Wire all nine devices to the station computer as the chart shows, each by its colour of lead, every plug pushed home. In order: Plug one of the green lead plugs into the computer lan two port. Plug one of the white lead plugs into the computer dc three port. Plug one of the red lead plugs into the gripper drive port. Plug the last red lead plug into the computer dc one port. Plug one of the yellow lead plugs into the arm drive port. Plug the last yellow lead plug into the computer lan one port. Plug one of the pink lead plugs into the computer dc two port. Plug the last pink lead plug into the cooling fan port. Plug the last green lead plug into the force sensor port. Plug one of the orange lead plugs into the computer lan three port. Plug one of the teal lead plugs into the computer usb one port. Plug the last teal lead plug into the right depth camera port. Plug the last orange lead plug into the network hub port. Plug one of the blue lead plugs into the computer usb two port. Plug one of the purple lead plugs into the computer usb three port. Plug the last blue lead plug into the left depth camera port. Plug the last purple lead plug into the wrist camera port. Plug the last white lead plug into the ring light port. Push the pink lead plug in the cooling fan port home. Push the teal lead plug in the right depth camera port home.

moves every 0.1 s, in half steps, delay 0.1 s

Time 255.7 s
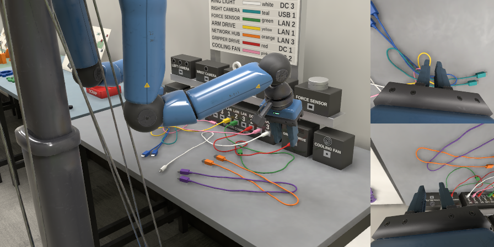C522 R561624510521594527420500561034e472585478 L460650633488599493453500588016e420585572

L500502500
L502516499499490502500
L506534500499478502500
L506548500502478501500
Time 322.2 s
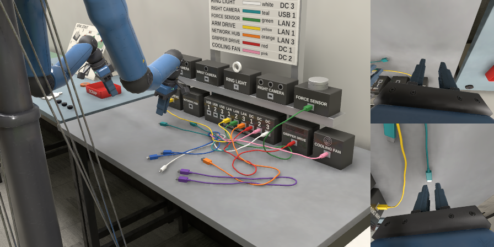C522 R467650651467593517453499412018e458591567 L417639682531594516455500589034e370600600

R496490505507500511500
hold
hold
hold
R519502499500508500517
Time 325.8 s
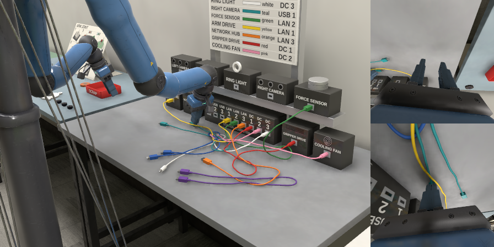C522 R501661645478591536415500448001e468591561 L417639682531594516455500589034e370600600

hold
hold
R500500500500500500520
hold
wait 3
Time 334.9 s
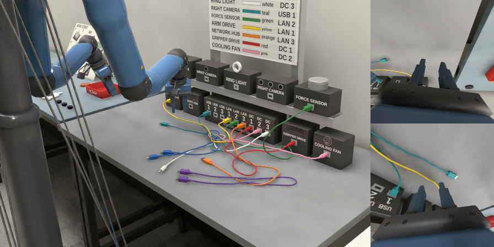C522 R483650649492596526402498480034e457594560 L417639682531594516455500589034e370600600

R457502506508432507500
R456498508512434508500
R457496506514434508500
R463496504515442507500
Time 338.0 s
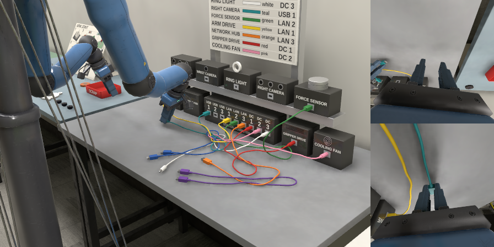C522 R471656650466591525442500419015e459592563 L417639682531594516455500589034e370600600

R507410496500504500500
R521408485498512499500
R546424472497528497500
R576450454497548497500
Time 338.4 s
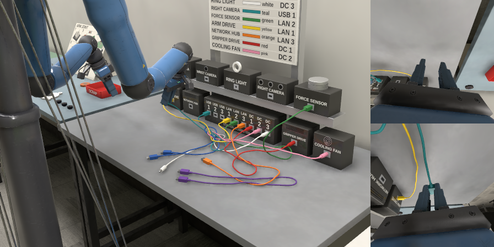C522 R477637646470591528433501426015e459594559 L417639682531594516455500589034e370600600

R597468441499560498500
R603478435497562497500
R602482432497564497500
R601484428499564498500
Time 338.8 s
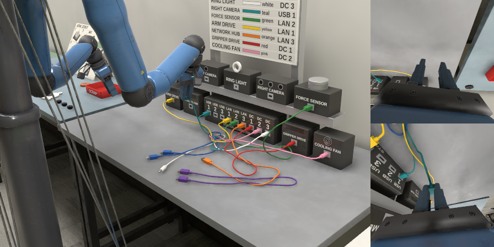C522 R498631633487592537407501464015e459597549 L417639682531594516455500589034e370600600

R600484425499564498500
R598482423501564498500
R597482420501562498500
R594482417500562500500
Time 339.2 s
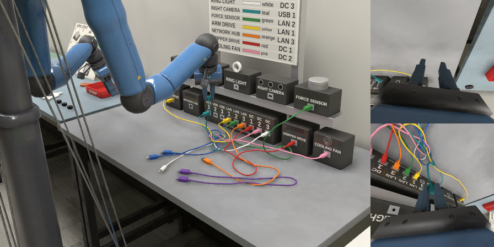C522 R520627615507592539401502512015e460598542 L417639682531594516455500589034e370600600

R590480414502560501500
R587482411502560499500
R585482413502558499500
R580482420502554499500
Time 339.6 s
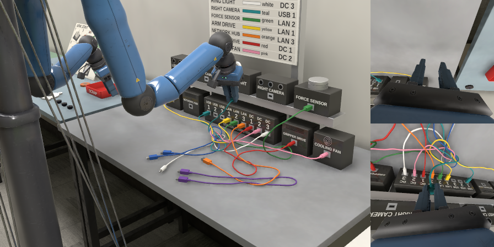C522 R539623596523591534416501555015e462598538 L417639682531594516455500589034e370600600

R579484438502546499500
R576488462502536501500
R565492486500524500500
R547496510
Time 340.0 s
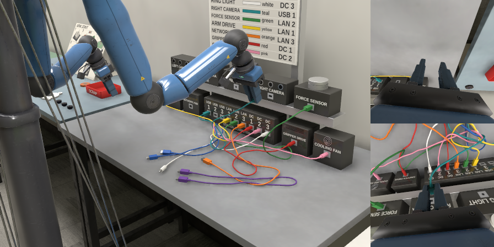C522 R556620587532591528435500576015e470596540 L417639682531594516455500589034e370600600

R528498517500504500500
R512498510
hold
R498498499501498498500
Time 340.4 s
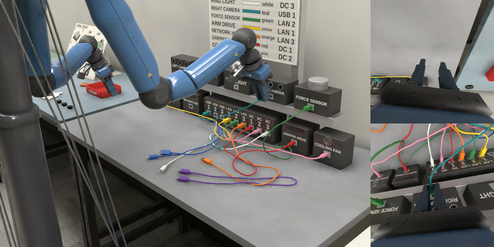C522 R560620589532591527436500577015e473595541 L417639682531594516455500589034e370600600

hold
hold
R506498502
R511498505
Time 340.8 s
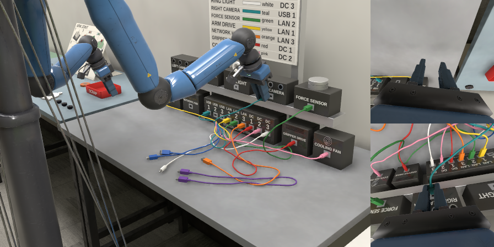C522 R560620589533590528436500577015e473595541 L417639682531594516455500589034e370600600

R516498511498500499500
R517498513
R519498514500500500500
R522498517
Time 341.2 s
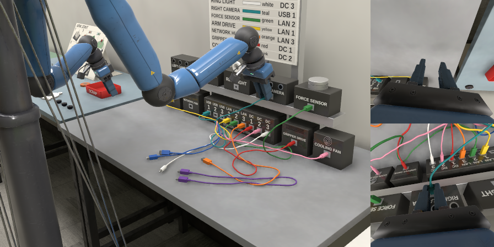C522 R562620591531591526436500577015e476593543 L417639682531594516455500589034e370600600

hold
hold
R506500502
R497498495
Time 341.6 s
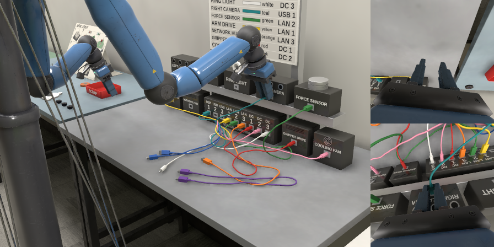C522 R563620592532591526436500577015e477593544 L417639682531594516455500589034e370600600

R497498495
R497498497
hold
hold
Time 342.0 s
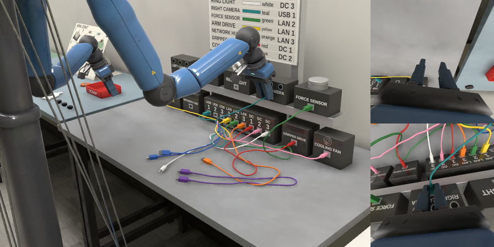C522 R563620592533591527436500577015e476594543 L417639682531594516455500589034e370600600

R497498497500500500519
R497498497
hold
hold
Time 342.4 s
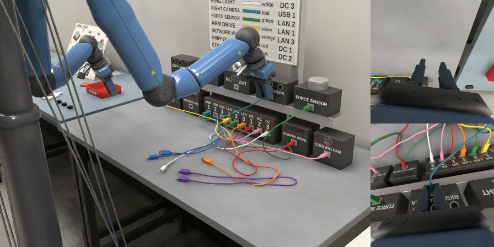C522 R563620592533590527436500577015e476594543 L417639682531594516455500589034e370600600

hold
hold
R498498499
R488486490
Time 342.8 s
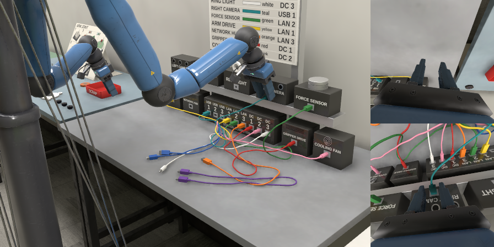C522 R562620591533591527436500577034e475594543 L417639682531594516455500589034e370600600

R475472480500498500500
R452470465495486503500
R433482453491470503500
R428516453486454504500
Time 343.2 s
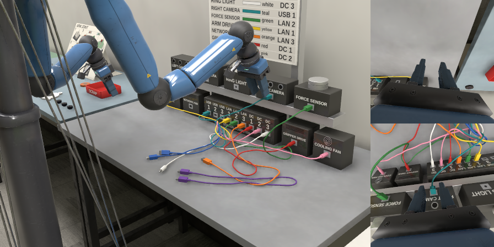C522 R552614584529592527428502569034e470596539 L417639682531594516455500589034e370600600

R429550458484440506500
R431564465486432506500
R434566468489432507500
R434564470493432508500
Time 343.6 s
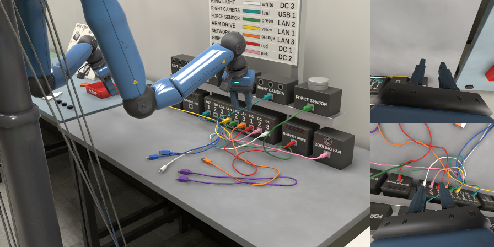C522 R537627576511595528403504526034e460599534 L417639682531594516455500589034e370600600

R431560471498432508500
R429558471502432509500
R429554471506432508500
R431552473512434508500
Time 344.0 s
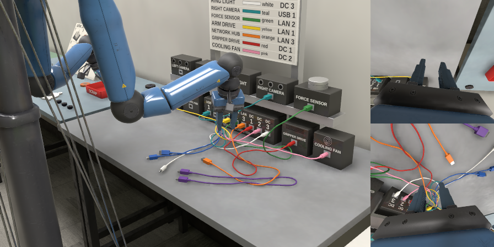C522 R521640569490595529404498474034e452600530 L417639682531594516455500589034e370600600

R434546476515436507500
R447536482515448505500
R462524489513464504500
R481512494506480502500
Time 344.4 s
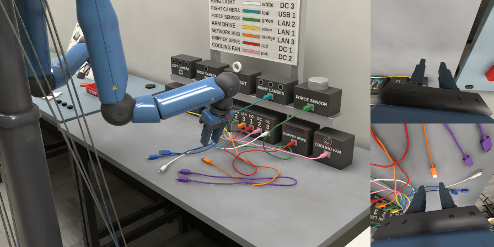C522 R509649565474591533421500438034e447601528 L417639682531594516455500589034e370600600

R494504498
R498500499500500500500
hold
R501502498
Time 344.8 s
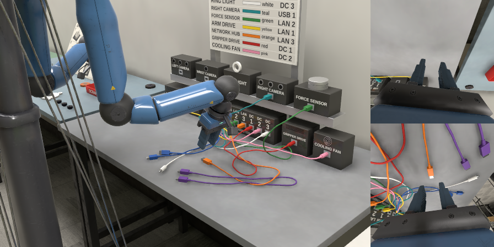C522 R509649565473591533423500436034e447601528 L417639682531594516455500589034e370600600

R503516497500502500500
R504532495500504500500
R504546493500504500500
R504554493500504500500
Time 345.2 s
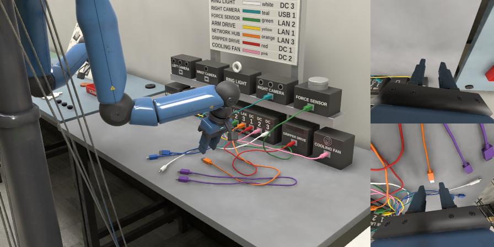C522 R509656564473590533422500438034e447601528 L417639682531594516455500589034e370600600

R504546495
R502532499501502498500
R502516501
hold
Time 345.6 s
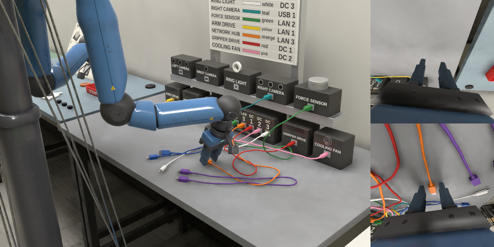C522 R510663563474590534421500439034e447601528 L417639682531594516455500589034e370600600

hold
hold
hold
R498500499500500500466
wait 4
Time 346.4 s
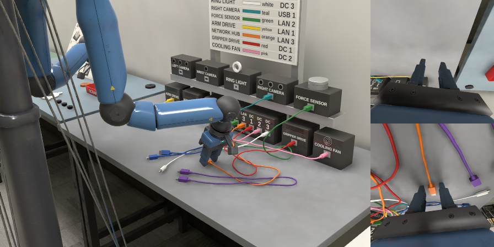C522 R510663563474591534421500439026e447601528 L417639682531594516455500589034e370600600

hold
hold
hold
R503490503
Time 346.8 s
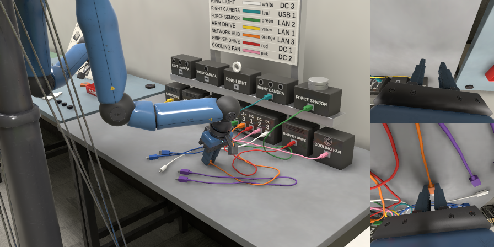C522 R510663563474590534421500439015e447601528 L417639682531594516455500589034e370600600

R503474511
R509470534
R515480567
R519474575
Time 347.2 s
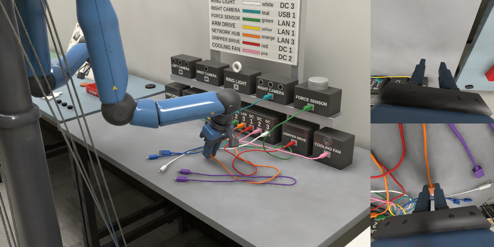C522 R512658571475591534421500439015e450601529 L417639682531594516455500589034e370600600

R512454556
R498448541494510500500
R478460537484526499500
R466482544479536500500
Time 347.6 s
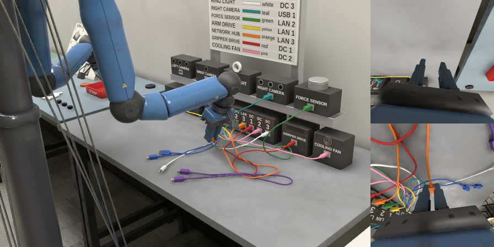C522 R511649582478593530415497447015e452600531 L417639682531594516455500589034e370600600

R463502554480540498500
R465514561480542496500
R471514569483542493500
R474512574488542490500
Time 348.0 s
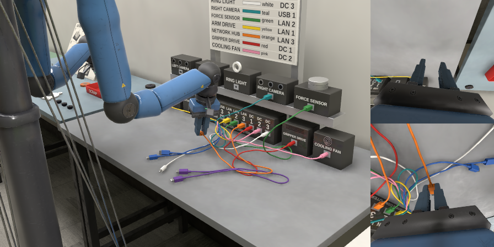C522 R504651596489597520403494477015e449601533 L417639682531594516455500589034e370600600

R473508575493544489500
R472506579497544491500
R472502586501542490500
R473500590505544489500
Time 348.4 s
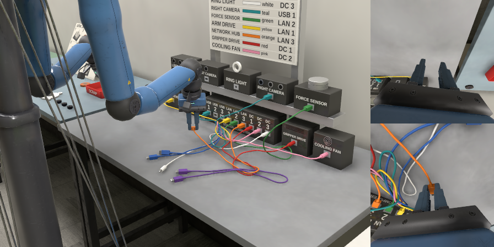C522 R498652614504598518401502510015e450600538 L417639682531594516455500589034e370600600

R474500593507544490500
R473498596511544491500
R471494598513544491500
R468492599517544493500
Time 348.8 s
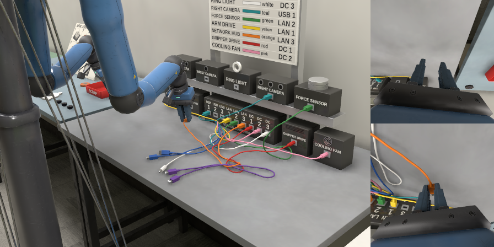C522 R492652635518596521410508543015e452598549 L417639682531594516455500589034e370600600

R468492601519544493500
R470494600518542495500
R478496596520538498500
R493502586517530499500
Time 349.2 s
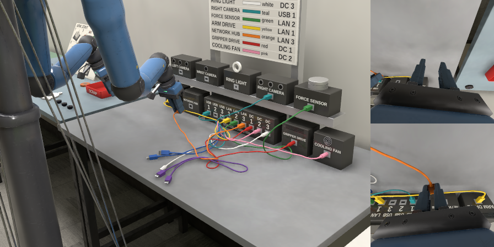C522 R486651658530592526429503570015e451593564 L417639682531594516455500589034e370600600

R511510568511520499500
R523514549506510500500
R528516531
R523512515
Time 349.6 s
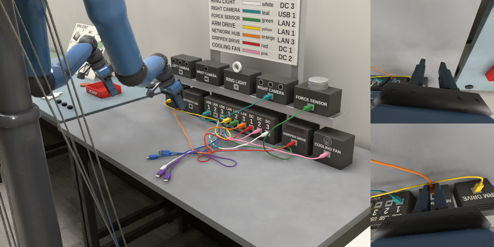C522 R489655670533590528436500577015e454586577 L417639682531594516455500589034e370600600

R509504505
R502498501500500500500
hold
hold
